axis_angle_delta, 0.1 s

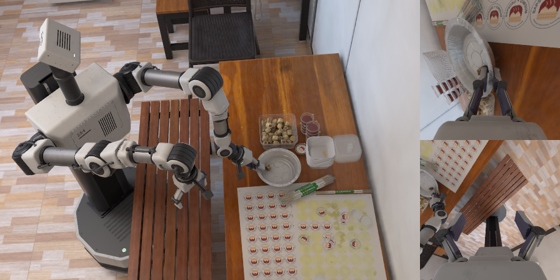R 648 14 452, 0 0 -100, 0 -100 0, 96. L 590 410 60, 48 43 -76, -57 -51 -64, 10. Camera 1296 -398 1831, -45 36 -82, 72 69 -9

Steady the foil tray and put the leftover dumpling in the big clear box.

right position: 0.0 0.0 0.0; rotation: 0.66 -0.75 0.01 0.1
left position: -0.1 -0.2 0.7; rotation: 0.15 0.99 -0.01 0.1; gripper: 0.9
